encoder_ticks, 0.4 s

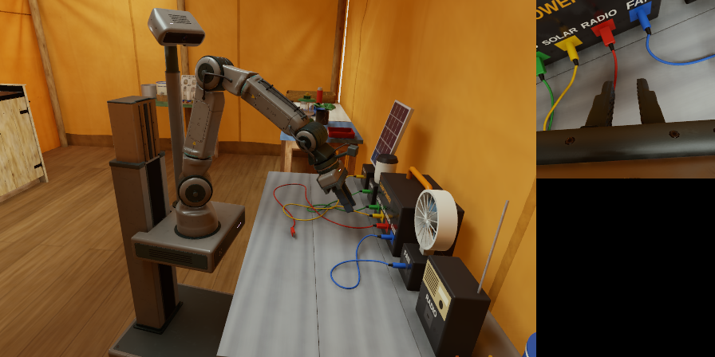R joints -27 8 -39 115 20 27 -17, 576 -71 100, 55 -3 -83, -15 -99 -6, 25. Torso joints 331. Base. Camera 549 -934 511, -22 90 -37, 97 25 2
1743,2139,1603,3357,2280,2351,1859,25,331,0,0,2048

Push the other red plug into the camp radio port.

1601,2046,1515,3442,1942,2338,2363,25,331,0,0,2048
